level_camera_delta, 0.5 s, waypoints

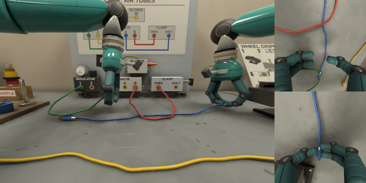R 296 122 340, 11 99 -9, -25 12 96, 6, tips 0 -14 130, 12 7 130, -12 10 130. L -76 97 290, -7 99 -13, 12 -12 -99, 29, tips 0 24 129, 12 -23 130, -12 -23 130. Base. Head 0 12. Camera 137, 0 21 98, 100 0 0

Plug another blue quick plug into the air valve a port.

R543483575505515501494t500515490i500489494m500486493 L500500500500500500501t500500500i500500501m500499501 B500500500
